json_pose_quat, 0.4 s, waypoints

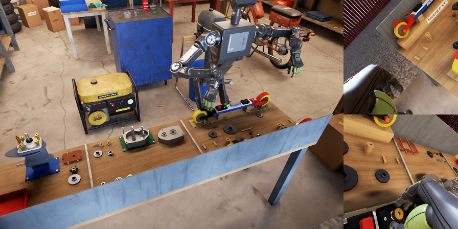R 419 -360 107, -1 0 -100, 70 -71 0, 28, tips 15 25 125, 22 68 126, 4 69 125, -13 68 122, -27 71 109. L 402 288 224, 0 -1 -100, -96 27 0, 23, tips 15 -21 125, 15 -73 126, 6 -43 74, -10 -40 66, -21 -39 59. Base. Camera 1495 -1087 1089, -71 29 -64, 37 93 1
{"right": {"position": [0.419, -0.360, 0.107], "rotation": [0.001, -0.925, -0.381, 0.002], "gripper": 0.028, "thumb": [0.015, 0.025, 0.125], "index": [0.022, 0.068, 0.126], "middle": [0.004, 0.069, 0.125], "ring": [-0.013, 0.068, 0.122], "little": [-0.027, 0.071, 0.109]}, "left": {"position": [0.402, 0.288, 0.224], "rotation": [0.003, 0.606, -0.796, 0.005], "gripper": 0.023, "thumb": [0.015, -0.021, 0.125], "index": [0.015, -0.073, 0.126], "middle": [0.006, -0.043, 0.074], "ring": [-0.010, -0.040, 0.066], "little": [-0.021, -0.039, 0.059]}, "base": [0.000, 0.000, 0.000]}

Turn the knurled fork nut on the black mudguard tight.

{"right": {"position": [0.418, -0.360, 0.107], "rotation": [0.003, -0.706, -0.708, 0.002], "index": [0.021, 0.069, 0.125], "middle": [0.004, 0.068, 0.125], "ring": [-0.013, 0.069, 0.122]}, "left": {"position": [0.401, 0.287, 0.224], "rotation": [0.002, 0.606, -0.796, 0.004], "gripper": 0.022}}
